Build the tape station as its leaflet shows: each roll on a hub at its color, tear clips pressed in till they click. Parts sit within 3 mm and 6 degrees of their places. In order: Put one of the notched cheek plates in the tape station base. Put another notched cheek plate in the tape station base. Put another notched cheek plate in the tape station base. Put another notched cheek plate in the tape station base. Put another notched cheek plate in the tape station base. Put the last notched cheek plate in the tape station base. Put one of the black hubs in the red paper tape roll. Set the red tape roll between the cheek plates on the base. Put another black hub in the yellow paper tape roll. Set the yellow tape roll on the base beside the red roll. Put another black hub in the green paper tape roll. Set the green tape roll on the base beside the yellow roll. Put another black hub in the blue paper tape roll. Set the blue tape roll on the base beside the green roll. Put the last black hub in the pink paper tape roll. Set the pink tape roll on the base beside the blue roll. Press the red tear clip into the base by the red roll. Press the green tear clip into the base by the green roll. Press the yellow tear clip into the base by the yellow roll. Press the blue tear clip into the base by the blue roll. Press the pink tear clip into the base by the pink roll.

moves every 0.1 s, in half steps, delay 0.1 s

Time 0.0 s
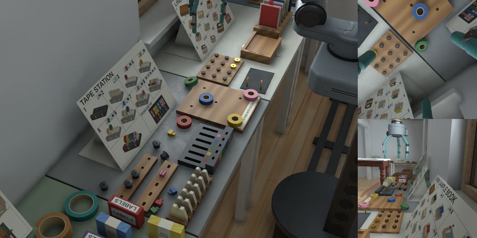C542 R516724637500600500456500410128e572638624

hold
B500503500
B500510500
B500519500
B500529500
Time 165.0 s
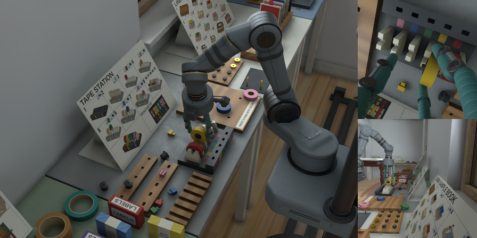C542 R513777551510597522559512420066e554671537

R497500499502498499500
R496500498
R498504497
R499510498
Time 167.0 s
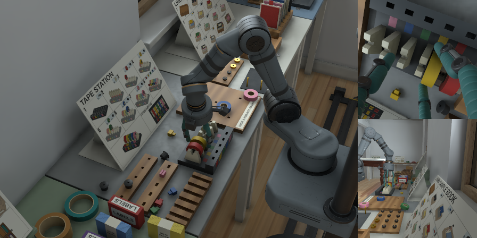C542 R513788551510597523561512422075e547674536

R499478498
R495456496500500500473
R480446485506496498500
R457450469512490496500
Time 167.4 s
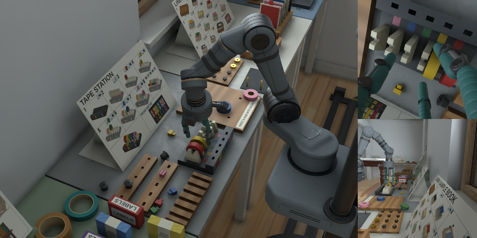C542 R511780550509597524562514422065e550672535

R431470450517486496500
R417490441521482495500
R412500437524482496500
R412500437523480498500
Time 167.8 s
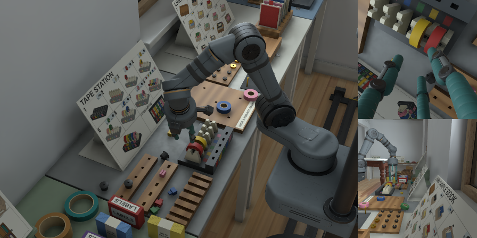C542 R494776538509592539571521433048e536676522

R414500436523480498500
R414500436522480497500
R412500437522480497500
R412498437523480498500
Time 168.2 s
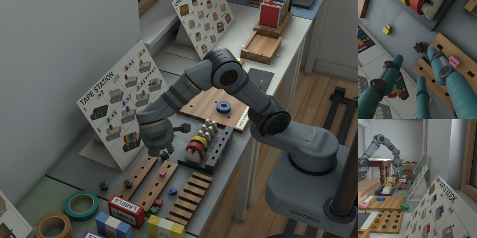C542 R475775524505584554581529448048e519685504

R412498437522480500500
R413504438520480498500
R422524444520482498500
R434546454519484499500
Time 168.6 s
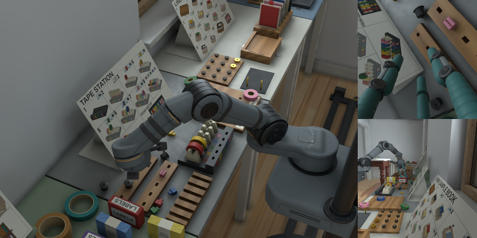C542 R457777510499574567587533465048e506699485

R459554473
R484550491504494502500
R497530502
hold
